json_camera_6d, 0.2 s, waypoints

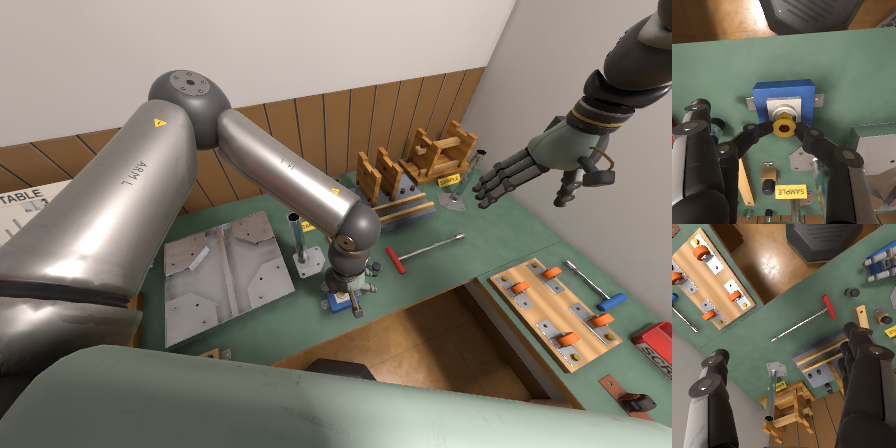R 363 -53 438, 0 61 79, -99 -9 7, 126, tips 0 -75 145, 23 74 147, 0 74 147, -23 74 147. L 17 174 608, -3 52 86, -97 18 -14, 21, tips 0 20 145, 23 -86 142, 0 -18 146, -23 -86 142. Base. Camera 659, 0 -61 -79
{"right": {"position": [0.363, -0.053, 0.438], "rotation": [-0.115, 0.784, -0.610, -0.993, -0.091, 0.071], "gripper": 0.126, "thumb": [0.000, -0.075, 0.145], "index": [0.023, 0.074, 0.147], "middle": [0.000, 0.074, 0.147], "ring": [-0.023, 0.074, 0.147]}, "left": {"position": [0.017, 0.174, 0.608], "rotation": [0.223, 0.838, -0.499, -0.974, 0.176, -0.140], "gripper": 0.021, "thumb": [0.000, 0.020, 0.145], "index": [0.023, -0.086, 0.142], "middle": [0.000, -0.018, 0.146], "ring": [-0.023, -0.086, 0.142]}, "base": [0.000, 0.000, 0.000]}

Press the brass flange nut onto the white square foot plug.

{"right": {"position": [0.363, -0.053, 0.438], "rotation": [-0.116, 0.784, -0.610, -0.993, -0.091, 0.072], "gripper": 0.126, "thumb": [0.000, -0.075, 0.145], "index": [0.023, 0.074, 0.147], "middle": [0.000, 0.074, 0.147], "ring": [-0.023, 0.074, 0.147]}, "left": {"position": [0.016, 0.175, 0.608], "rotation": [0.209, 0.842, -0.498, -0.978, 0.167, -0.127], "gripper": 0.006, "thumb": [0.000, 0.011, 0.142], "index": [0.023, -0.086, 0.142], "middle": [0.000, -0.004, 0.142], "ring": [-0.023, -0.086, 0.142]}, "base": [0.000, 0.000, 0.000]}
